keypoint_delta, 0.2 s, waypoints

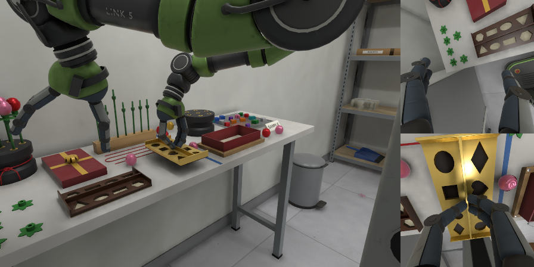R -83 275 737, 6 100 5, 75 -8 66, 0, tips 0 -8 145, 12 8 147, -12 8 147. L -253 145 439, -43 90 11, 88 38 29, 126, tips 0 75 145, 12 -74 147, -12 -74 147. Base. Camera 334, 0 31 95, 100 1 0

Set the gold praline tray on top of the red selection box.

R561458551499501500506501487t500513494i500489495m500489496 L500501499499500502499499503
